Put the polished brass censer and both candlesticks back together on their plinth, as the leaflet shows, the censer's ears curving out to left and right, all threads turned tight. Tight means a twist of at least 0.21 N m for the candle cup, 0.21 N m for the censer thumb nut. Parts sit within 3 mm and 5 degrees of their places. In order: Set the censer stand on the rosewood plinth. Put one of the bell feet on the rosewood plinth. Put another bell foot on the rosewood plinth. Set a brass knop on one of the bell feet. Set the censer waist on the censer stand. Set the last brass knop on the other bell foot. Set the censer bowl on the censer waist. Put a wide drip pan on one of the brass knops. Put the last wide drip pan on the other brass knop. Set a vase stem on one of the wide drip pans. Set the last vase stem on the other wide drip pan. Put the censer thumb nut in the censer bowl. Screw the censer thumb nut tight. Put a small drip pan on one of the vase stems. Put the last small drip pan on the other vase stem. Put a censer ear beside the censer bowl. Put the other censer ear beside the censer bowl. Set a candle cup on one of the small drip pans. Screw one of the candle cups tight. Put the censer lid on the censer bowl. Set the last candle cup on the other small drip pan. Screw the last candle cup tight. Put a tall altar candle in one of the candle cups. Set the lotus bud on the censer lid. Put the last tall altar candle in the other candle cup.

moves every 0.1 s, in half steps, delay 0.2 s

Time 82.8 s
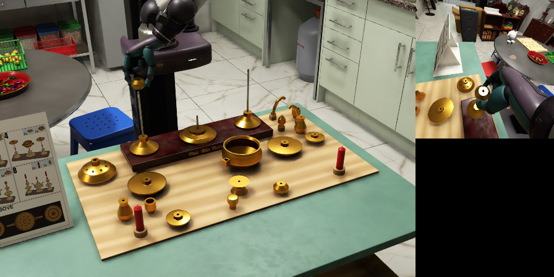C530 R447637569492590458402500519022t515520624i514570625m507545562r490543556l478542551e523566660

hold
hold
R496498501
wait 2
R494502501
R492506501
R492510501
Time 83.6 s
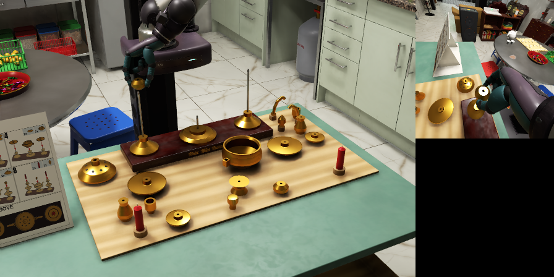C530 R447637569492590458402500519022t515520624i514570625m507545562r490543556l478542551e523566660

R494510501
R496512501
R495512503
R495512503
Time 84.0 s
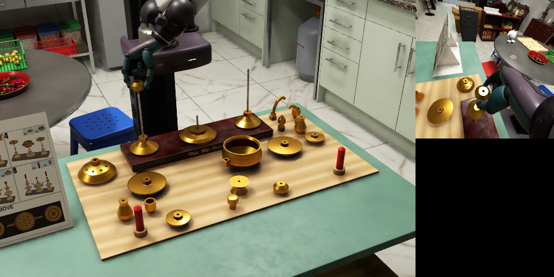C530 R446639569492590458402500519022t515520624i514570625m507545562r490543556l478542551e523566659

R496512501
R496512501
R498512502
R498512502
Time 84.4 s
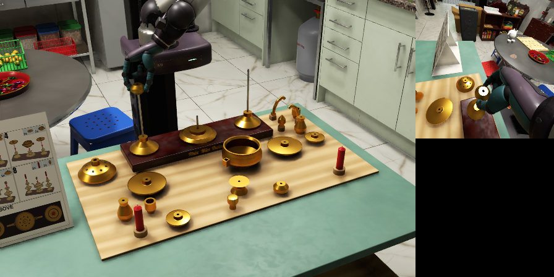C530 R446641569492590458402500519022t515520624i514570625m507545562r490543556l478542551e523567658

hold
hold
R496500501
hold
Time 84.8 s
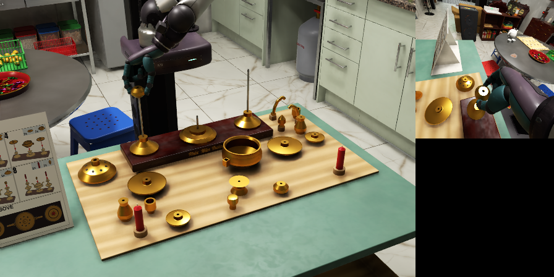C530 R446644569492590458402500519022t515520624i514570625m507545562r490543556l478542551e524568657

hold
R498522502
R498550502
R498578502
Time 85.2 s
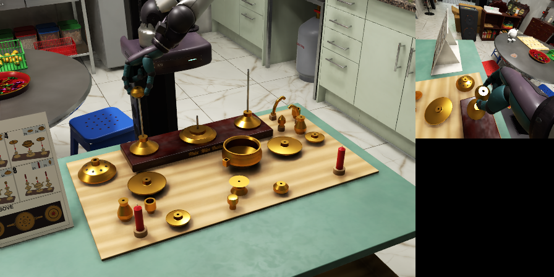C530 R446645569492590458402500519022t515520624i514570625m507545562r490543556l478542551e524568656

R498594502
R498602502
R496604501
R496592501
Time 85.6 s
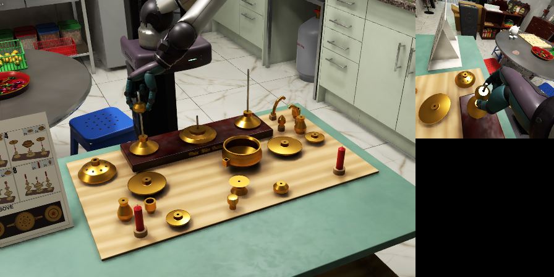C530 R446661569491590458402500519022t515520624i514570625m507545562r490543556l478542551e527575649

R497576504
R497552504
R498532502
R498514502
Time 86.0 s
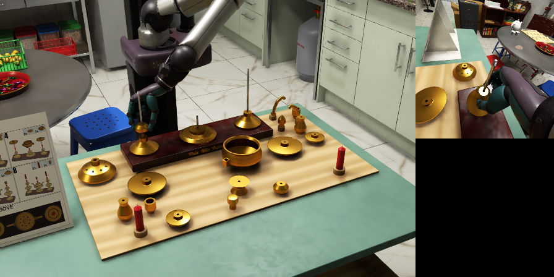C530 R446676569491590458402500519022t514521624i514570625m507545562r490543556l478542551e529583642

hold
hold
Rt500510498i502489498
R498496502t500503499i501496499
R502478511t500499500i500501500
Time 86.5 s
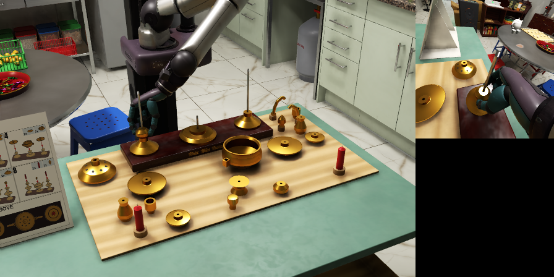C530 R446677569492590458402500519022t514521624i515570625m507545562r490543556l478542551e529584641

R510456524t500497500i499503500
R533444542502496498500t500495500i499505500
R560444551506490499500t500485500i500517500m500499505r500498504l501498502
R586460540508486499500t501485500i501517500m500498507r500499504l500499503
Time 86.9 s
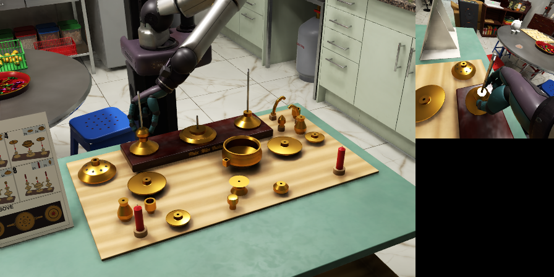C530 R447673572492591458402500519025t514519624i514572625m507545562r490543556l478542551e529580649

R601476514510482502500t501489500m500498508r500498507l501498506
R606494476510482502500m500500506r500500504l500500504
R603508447510482500500m500500505r500500504
R600516430510484500500r500500502l500500502
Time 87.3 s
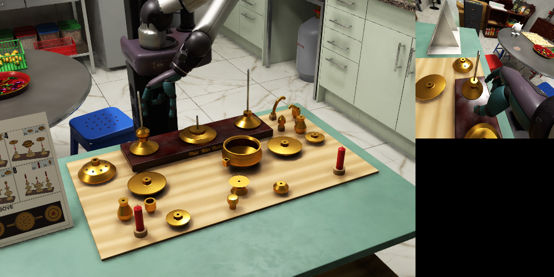C530 R463666577495592462401499510047t515504624i515589625m507543570r490541561l479540556e531578665

R598518426510484500500r500500502
R598518426510484500500
R598518428508482499500r500499501l500500501
R596518426508482499500r500499501
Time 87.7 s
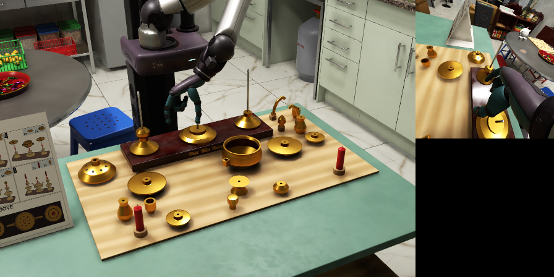C530 R482669565498595468400498500048t515503624i515590625m507543574r490541564l479540558e533583660

R595518423508482499500l500499501
R590520418508482499500r500500501
R581526411508482499500
R568530402509482497500
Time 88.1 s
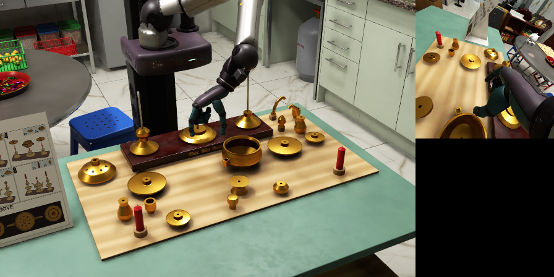C530 R500672552501596473401498489048t515503624i515590625m507543574r490540565l478539559e534589650

R555536396511482498500
R545538394508484499500
R536540399508484499500
R525542425506488499500
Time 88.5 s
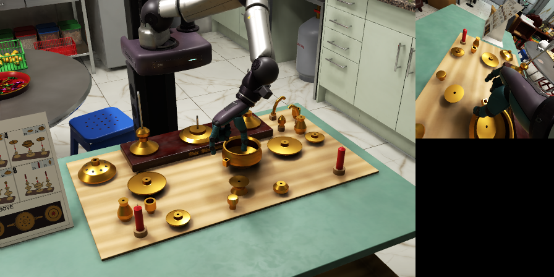C530 R512678534503598480402499479048t515503624i515590625m507543574r490540566l478539559e531597633

R512540455
R503528482
hold
R498502500
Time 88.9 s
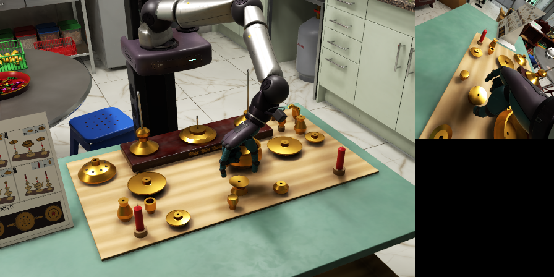C530 R517686522504599484404499473048t515503624i515590625m507543574r490540566l478539559e527605623

hold
hold
R496516501t500506500i500494500
R495532503
R495544503i500494500
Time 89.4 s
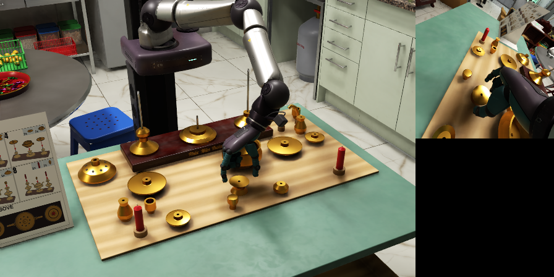C530 R517687522504598483404500473048t515503624i515590625m507543574r490540566l478539559e527606622

R498538502t500505500i500495500
R498524502t500505500i500495500
R498510502i500495500
Rt500504500i500495500
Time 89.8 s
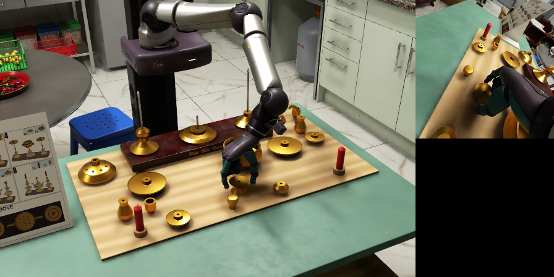C530 R517694522504598483404500473038t515510624i515582625m507543574r490540566l478539559e527610622

Rt500504500i500495500
Ri500495500
Rt500504500i500495500
Rt500504500i500495500
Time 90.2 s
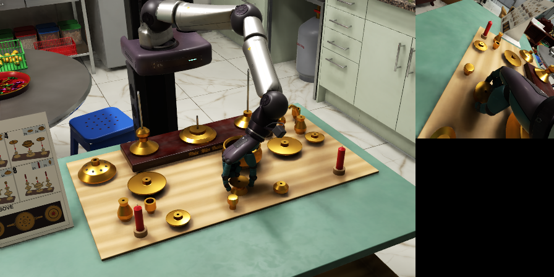C530 R517695522504598483404500473030t515515624i515576625m507543574r490540566l478539559e527610622

Rt500504500i500499500
Rt500504500i500501500
Ri500496499
Rt500508499i501490498m500500498r500500497l501501498
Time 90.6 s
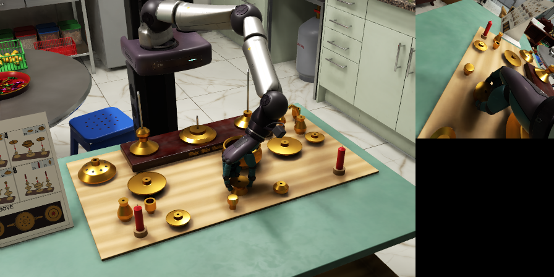C530 R517695522504598483404500473024t515519624i515574625m507543574r490540566l478539559e527610621

Rt501511498i502485497m500500497
Rt501511498m500500497l501501497
Rt501512498m500500497r500500497
Rm500500497l500500498
R498496502m500500497r500500497l500500498
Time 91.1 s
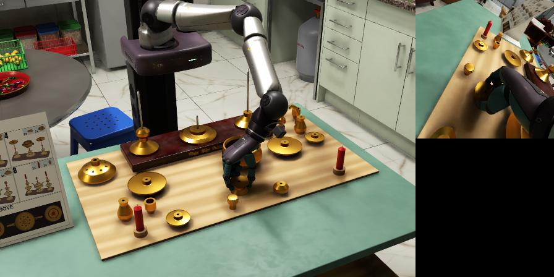C530 R517695522504598483404500473021t515520624i516569624m507543570r490540563l479540557e527610621

Ri500490498m500500497r500500497l500500498
R498494502
Rm500500497r500501497l500501498
hold
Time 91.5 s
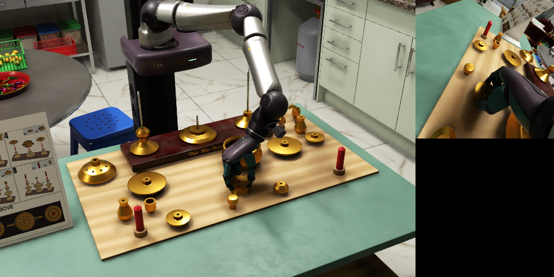C530 R517695522504598483404500473021t515520624i515569624m507543567r491540559l479540554e527610622

hold
R497476506m500501498r499501498l500501498
R494452511
R484428532
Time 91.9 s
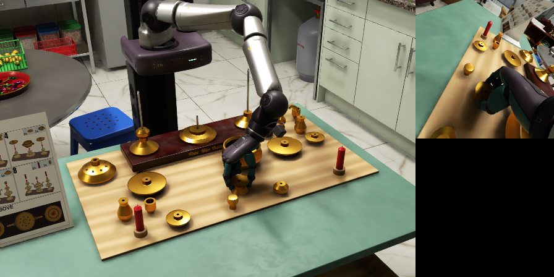C530 R517695522504598483404500473021t515520624i515569624m507543565r491541558l479541553e527610622

R473416552
R465412571
R461414581e514420582
R458426590
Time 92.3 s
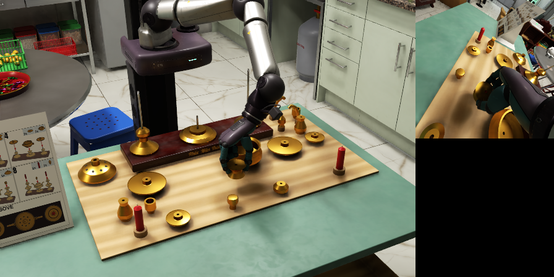C530 R513681530505598483404500472022t515520624i515569624m507544563r490542556l478542551e529596631

R454438598
R451452605
R449462607
R448470609
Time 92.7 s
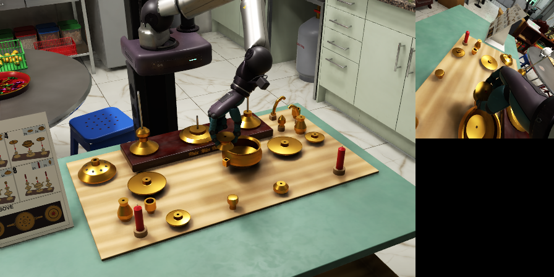C530 R506669547505598483404500472022t515520624i515569624m507544563r490542556l478542551e530583647

R448474611
R448478613
R448482613500502500500
R448488611
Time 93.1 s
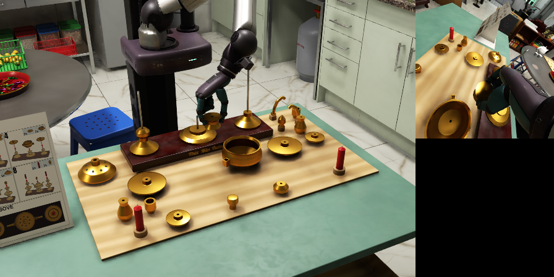C530 R497664566505598483404500472022t515520624i515569624m507544563r490542556l478542551e528573663

R451494603
R462510577
R476522546
R488520520
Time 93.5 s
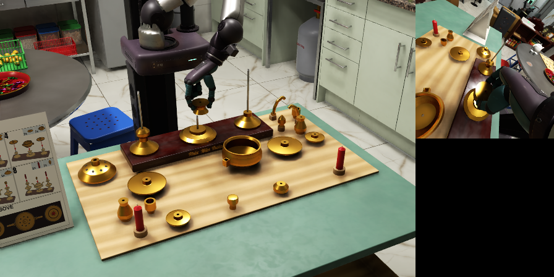C530 R489664584505598483404500473022t515520624i515569624m507544563r490542556l478542551e523567678

R494510509
hold
hold
hold
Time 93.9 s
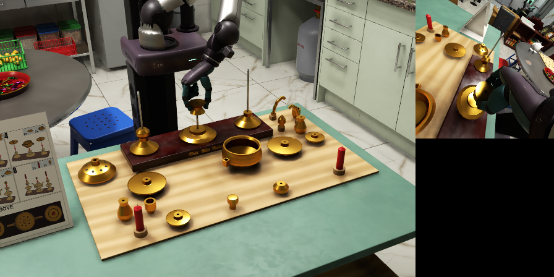C530 R488666587505598483404500473022t515520624i515569624m507544563r490542556l478542551e524567679

hold
hold
R498500500
hold
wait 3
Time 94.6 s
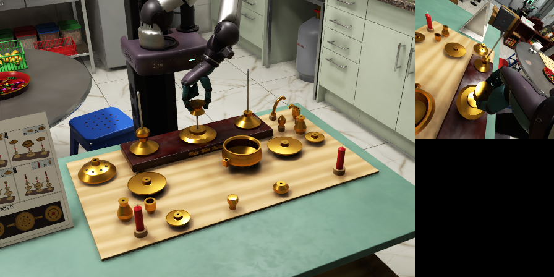C530 R488667587505598483404500473022t515520624i515569624m507544563r490542556l478542551e524568679

R496502499
R496508499
R496512499
R498512502
R498510502
R498510502
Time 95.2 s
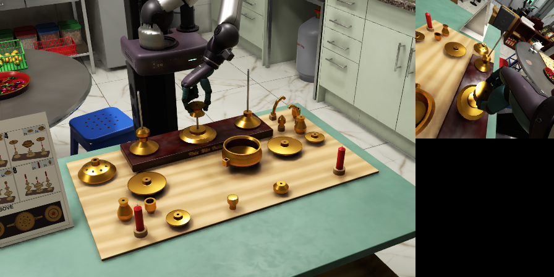C530 R487669587505598483404500473022t515520624i515569624m507544563r490542556l478542551e525569677

R498510502
R498512500
R498512500
R498512500
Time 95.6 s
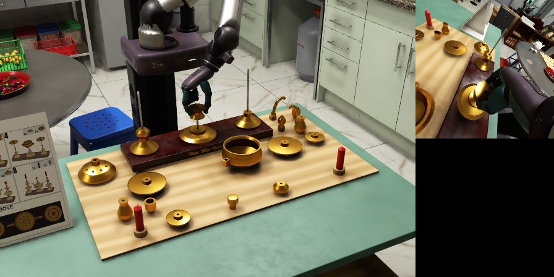C530 R487671587505598483404500473022t515520624i515569624m507544563r490542556l478542551e526570677

R498510502
R498512502
R498512502t500511498i502491499m500501499r500501500
R498512502
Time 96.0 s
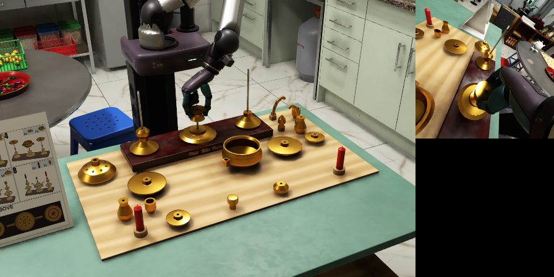C530 R488673587505598483404500473020t515522624i515569624m507544563r490542556l478542551e527571675

R498510502
R498510502
R498510500
R498512500
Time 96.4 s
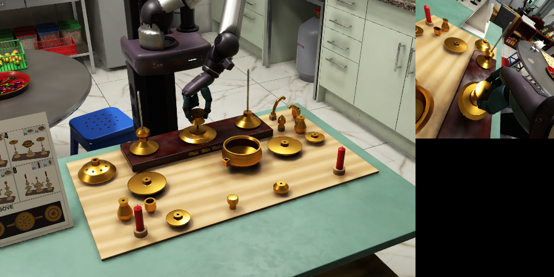C530 R488676587505598483404500473020t514522623i516569625m507545562r490543556l478542551e528573675

R498512502
R498512502
R498510502
R498510500
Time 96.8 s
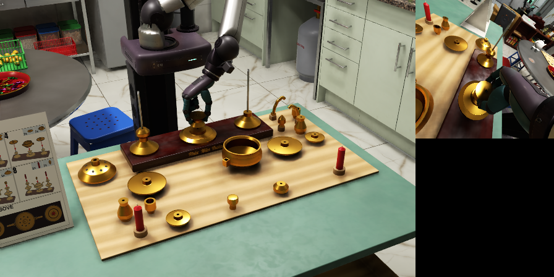C530 R488678587505598483404500473020t514523623i516569625m507545562r490543556l478542551e528574673

R498510500
R498512500
R498510502t502509498
hold
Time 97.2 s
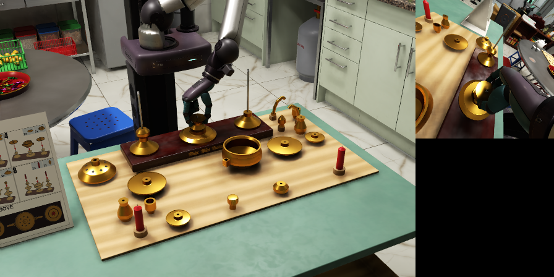C530 R488681587505598483404500473020t514523623i516570625m507545562r490543556l478542551e529576672

hold
hold
Rt501507499i500492498
R498494500500502500500t500502500i500497500
R498472500t500499500i500501500
